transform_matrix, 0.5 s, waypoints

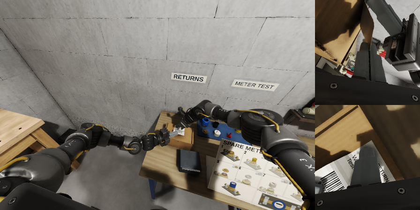R 668 4 110, 18 44 -88, 93 -38 0, 0. L 586 8 131, 64 -74 -18, 26 -2 97, 0. Base. Head 14 39. Camera 133 21 733, 75 19 -63, 25 -97 0
right matrix: 0.336 0.925 0.175 0.668 0.815 -0.379 0.439 0.004 0.472 -0.005 -0.881 0.110; gripper: 0.000
left matrix: 0.720 0.257 0.644 0.586 0.670 -0.017 -0.742 0.008 -0.180 0.966 -0.184 0.131; gripper: 0.000
base: 0.000 0.000 0.000
head: 0.251 0.682

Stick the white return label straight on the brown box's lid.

right matrix: 0.345 0.920 0.186 0.669 0.809 -0.392 0.438 0.003 0.476 -0.001 -0.880 0.106
left matrix: 0.727 0.255 0.637 0.587 0.662 -0.017 -0.749 0.008 -0.180 0.967 -0.181 0.131
base: 0.000 0.000 0.001
